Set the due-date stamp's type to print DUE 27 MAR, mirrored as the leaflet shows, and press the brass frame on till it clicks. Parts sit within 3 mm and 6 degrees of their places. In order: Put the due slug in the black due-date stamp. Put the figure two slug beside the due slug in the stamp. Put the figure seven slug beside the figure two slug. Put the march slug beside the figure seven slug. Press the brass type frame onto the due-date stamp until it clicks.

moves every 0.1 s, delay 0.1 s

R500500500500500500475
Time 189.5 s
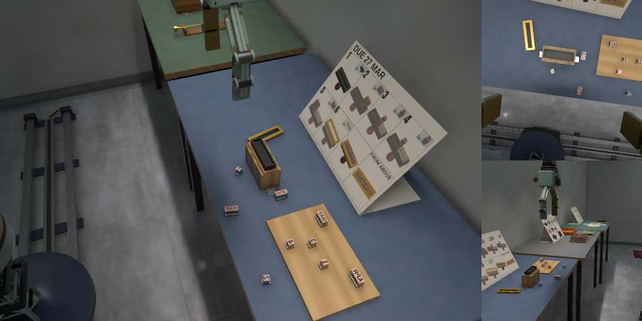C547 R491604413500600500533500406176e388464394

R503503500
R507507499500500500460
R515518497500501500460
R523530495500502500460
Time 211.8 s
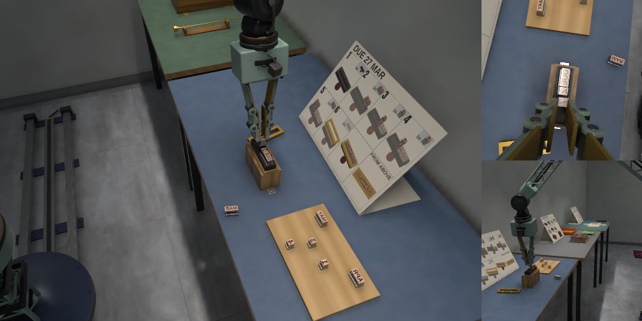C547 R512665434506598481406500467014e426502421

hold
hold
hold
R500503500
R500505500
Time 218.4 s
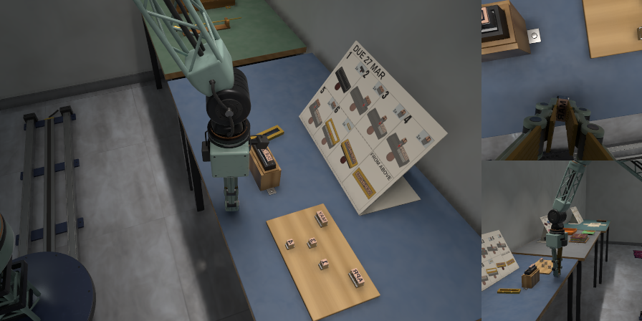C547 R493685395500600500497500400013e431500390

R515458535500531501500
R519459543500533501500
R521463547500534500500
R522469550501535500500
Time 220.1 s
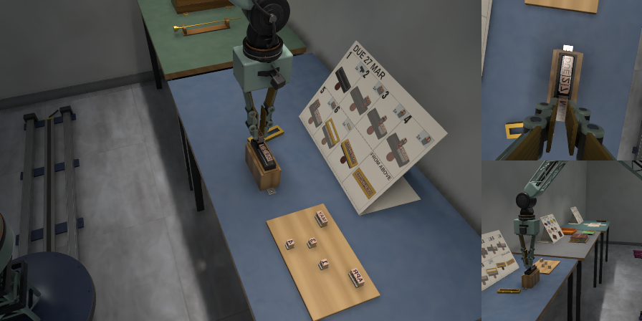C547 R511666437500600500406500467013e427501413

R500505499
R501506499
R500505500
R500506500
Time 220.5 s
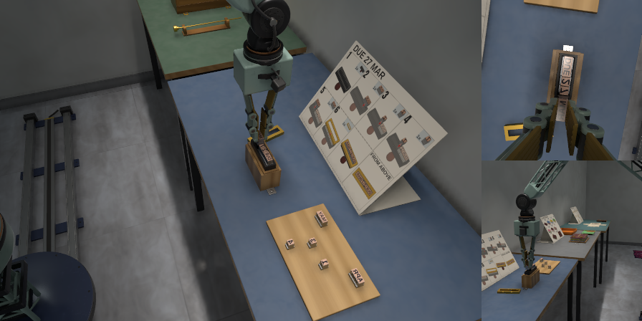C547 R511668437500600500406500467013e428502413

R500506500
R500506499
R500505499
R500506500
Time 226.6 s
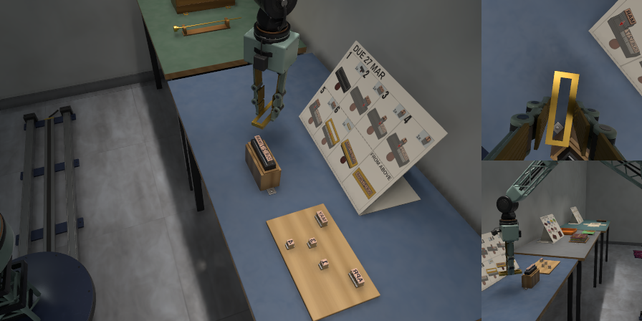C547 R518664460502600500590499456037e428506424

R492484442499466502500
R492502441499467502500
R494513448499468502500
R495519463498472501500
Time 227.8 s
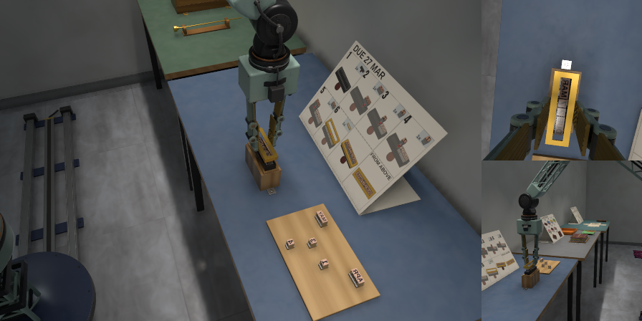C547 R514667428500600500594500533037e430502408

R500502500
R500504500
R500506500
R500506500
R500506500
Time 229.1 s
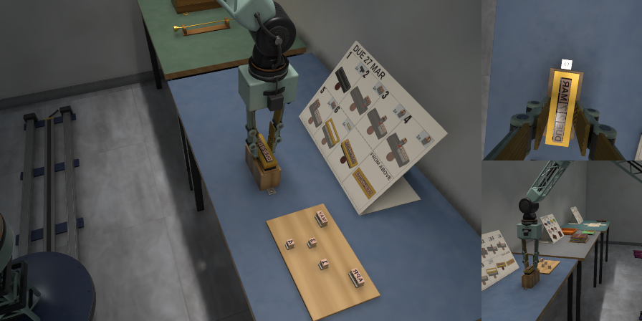C547 R514673429500600500594500533037e433506409

hold
hold
hold
R500502500
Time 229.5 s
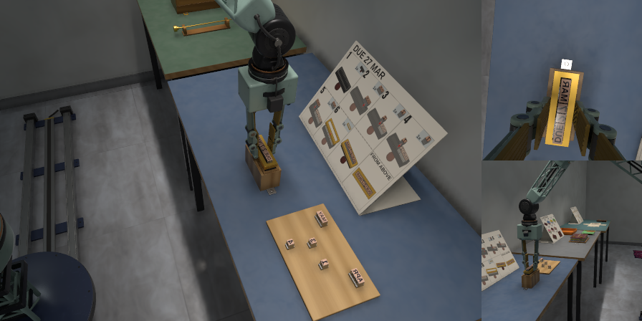C547 R514674429500600500594500533037e433506409

R500504500
R500506500
R500509500
R500510500
R500511500
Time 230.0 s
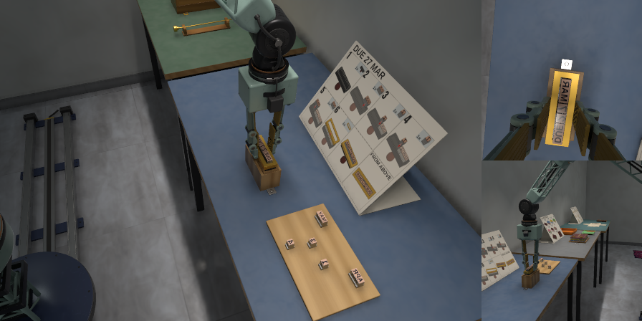C547 R514674429500600500594500533037e433506409

R500511500
hold
R500507500
R500504500
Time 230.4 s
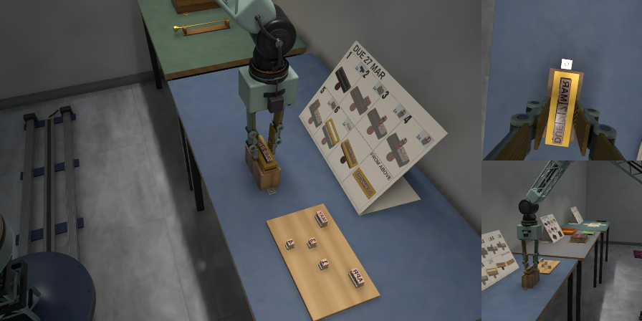C547 R514674428500600500594500533037e433506409

R500500500
R500498500
R500497500
hold
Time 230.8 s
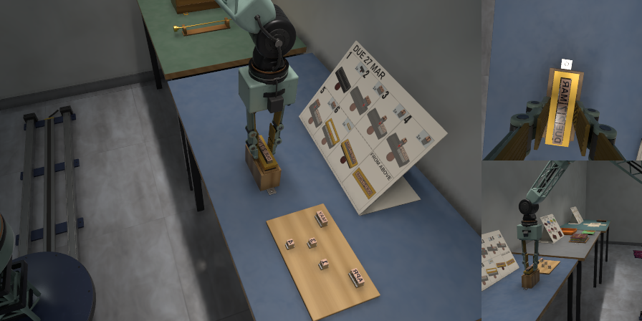C547 R514674428500600500594500533037e433506409

hold
hold
R500500500
R500502500500500500518
hold
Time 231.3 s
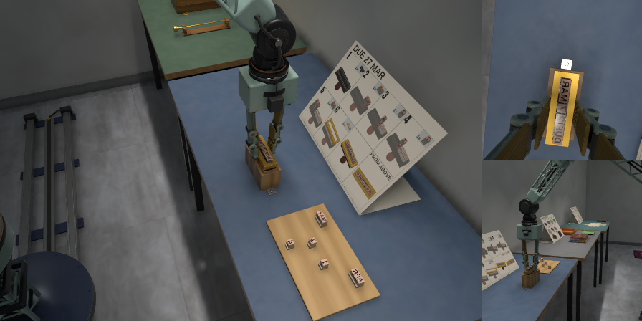C547 R514674428500600500594500533037e433506409

hold
hold
hold
R499495500
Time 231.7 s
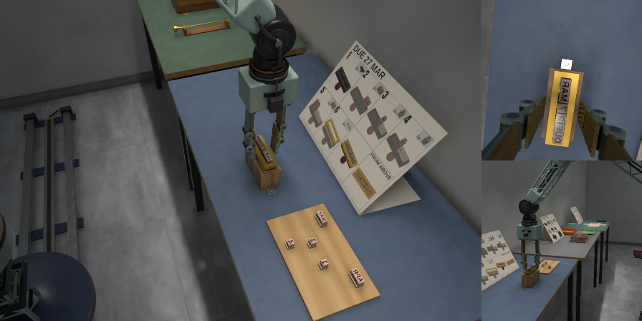C547 R514674428500600500594500533055e433506409

R500488500
R500476500
R500468500
R500465500
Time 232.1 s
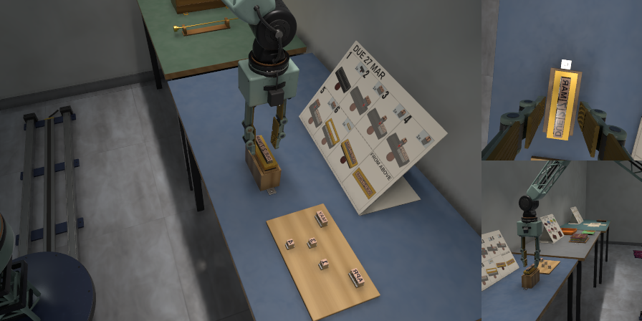C547 R514666428500600500594500533055e429501408

R500469500
R500479500
R500488500
hold
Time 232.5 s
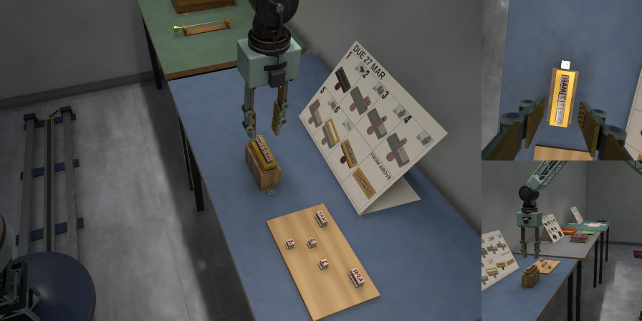C547 R514656428501600500594499533055e425496407

hold
hold
R500500500
hold
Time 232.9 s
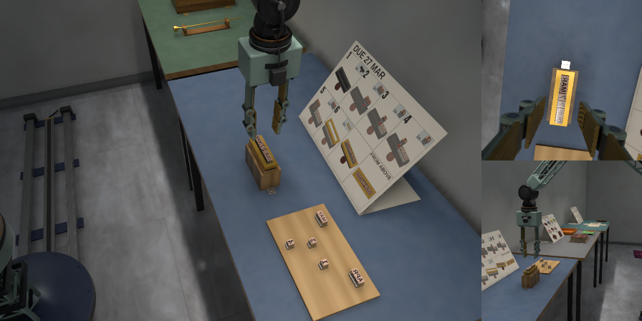C547 R514656428500600500594500533055e425496407

hold
hold
hold
hold
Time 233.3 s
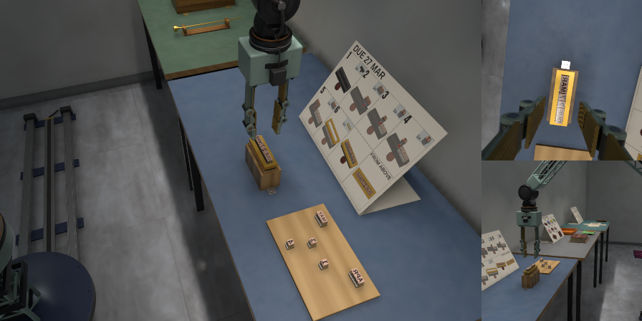C547 R514655428500600500594500533055e425496407

hold
hold
hold
hold
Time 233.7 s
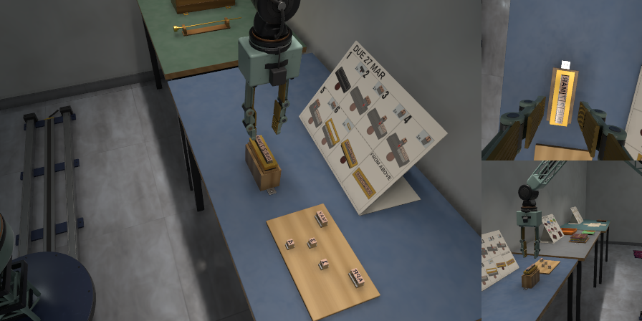C547 R514655428500600500594500533055e425496407

done
